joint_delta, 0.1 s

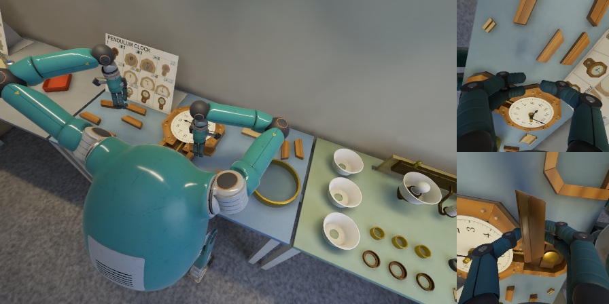R joints 104 42 -60 131 95 -100 -77, 314 -33 117, -1 0 -100, -99 -13 1, 31, tips 0 -25 145, 12 24 146, -12 24 147. L joints 67 114 -26 127 -63 91 67, 354 355 204, 1 0 -100, 91 41 1, 20, tips 0 19 129, 12 -18 131, -12 -18 131. Torso joints 406. Base. Camera -188 -282 907, 55 14 -82, 34 -94 7

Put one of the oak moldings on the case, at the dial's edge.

R500501501503500500502485t500527488i500480492m500479493 L501500501502501501503501t500500501i500500500m500499500 B508521528
